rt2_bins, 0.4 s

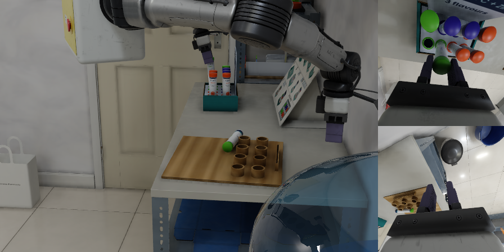R 480 -450 1072, 1 0 -100, -58 -81 0, 26. L 539 561 1044, 21 -18 -96, -37 -92 9, 34. Base. Camera -248 -1475 1528, 31 89 -34, 95 -33 0

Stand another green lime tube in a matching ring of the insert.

0 128 128 128 128 128 128 186 134 118 103 147 138 128 180 128 128 128
